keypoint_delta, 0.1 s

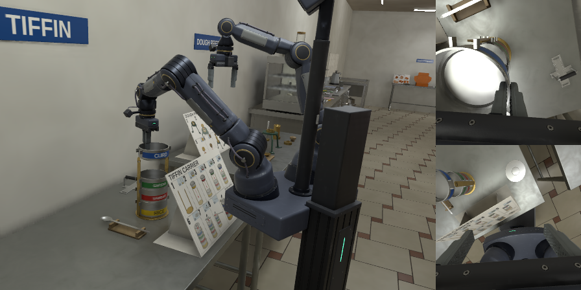R 28 146 1468, 0 100 0, 76 0 65, 110. L -265 409 1403, 0 100 -1, -64 0 77, 4. Base. Camera 684, 2 26 96, 100 -7 0

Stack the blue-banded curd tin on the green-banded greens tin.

R500500500500500500500500500 L500525500502499496497499503 B500500500
